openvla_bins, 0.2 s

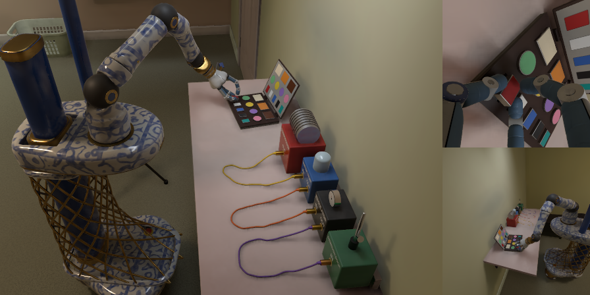R 62 -240 1770, 70 55 46, 49 11 -87, 20, tips 0 -21 146, 12 7 144, -17 9 146. Base. Camera 1002, 0 -76 -65

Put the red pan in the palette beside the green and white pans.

127 130 130 128 127 126 9 128 128 128 128 128 128 128 128 128 128 128 128
